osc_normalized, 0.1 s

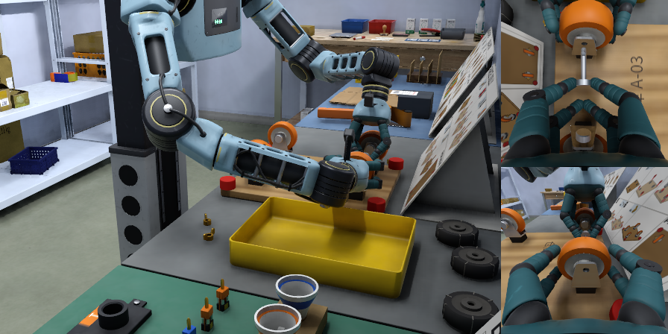R 463 -94 925, 1 98 -21, 100 -1 0, 66, tips 18 -41 131, 19 41 131, -19 42 131, -19 -41 131. L 464 3 922, 0 -47 -88, -100 0 0, 16, tips 18 15 131, 19 -18 130, -19 -8 130, -19 4 130. Base. Camera 658 -1171 1316, -35 87 -34, 93 37 -1

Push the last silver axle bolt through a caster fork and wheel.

[0.000, 0.000, 0.000, 0.000, 0.000, 0.000, 0.13, 0.000, 0.000, 0.000, 0.000, -0.008, 0.000, 0.000, -0.011, 0.000, 0.000, 0.007, 0.000, -0.001, -0.008, -0.002, 0.000, 0.000, 0.006, 0.97, 0.000, 0.000, 0.000, 0.000, 0.000, 0.000, 0.000, 0.000, 0.000, 0.000, 0.000, 0.000, 0.000, 0.000, 0.000]
